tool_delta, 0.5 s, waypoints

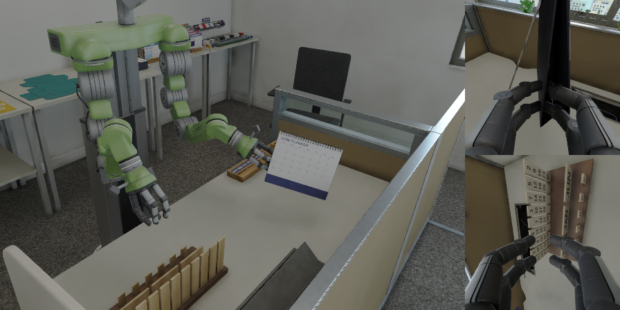R -189 681 855, 44 83 -34, -66 56 51, 20, tips 18 -18 147, 18 18 147, -18 18 147, -18 -18 147. L 178 698 1209, 85 42 -31, -30 -9 -95, 0, tips 19 5 144, 18 -6 145, -18 -6 145, -18 4 145. Base. Camera 939, 2 48 88, 100 -4 0

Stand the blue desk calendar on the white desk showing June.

R500500500500500500501t500500500i500500499m500500499r500500500 L501499500500501500500t500471478i499526486m499531481r499463470 B501431502
